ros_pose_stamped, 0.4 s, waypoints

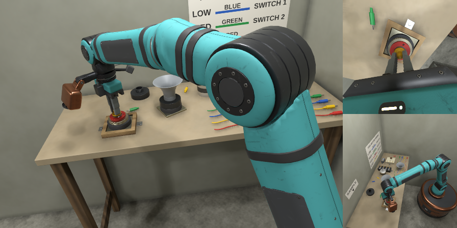R 780 361 75, 0 0 -100, -89 -45 0, 16. Camera 9 295 514, 83 -14 -55, -24 -96 -11
pose: {position: {x: 0.7805, y: 0.3614, z: 0.0749}, orientation: {x: -0.851, y: 0.526, z: 0.002, w: 0.001}}
gripper: {position: 0.0157}

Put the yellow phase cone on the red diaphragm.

pose: {position: {x: 0.7802, y: 0.3604, z: 0.0739}, orientation: {x: -0.851, y: 0.526, z: 0.002, w: 0.001}}
gripper: {position: 0.0000}
